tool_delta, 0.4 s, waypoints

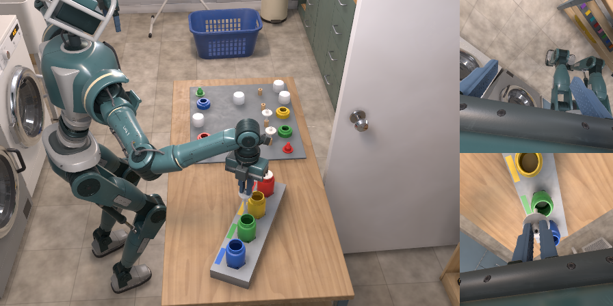R 44 986 911, -1 100 -2, 91 0 -42, 11. L -503 940 1835, 1 100 0, 55 0 -83, 110. Base. Camera 2017, 0 68 73, 100 0 0

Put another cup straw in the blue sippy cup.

R390520521500500500498 B500500500
